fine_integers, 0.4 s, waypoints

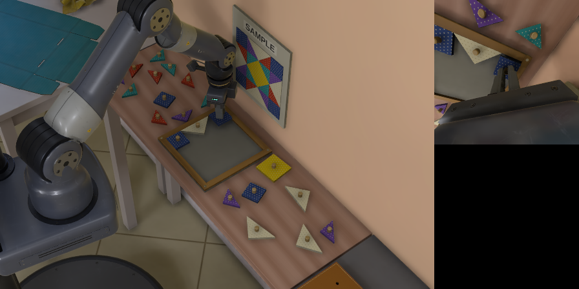R 550 167 38, 1 0 -100, 63 78 0, 9. Base. Camera -40 -1082 1496, 28 59 -76, 90 -43 -1
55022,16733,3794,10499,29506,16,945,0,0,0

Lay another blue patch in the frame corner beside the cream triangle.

55113,17013,2919,10517,29491,27,44,-3,0,0
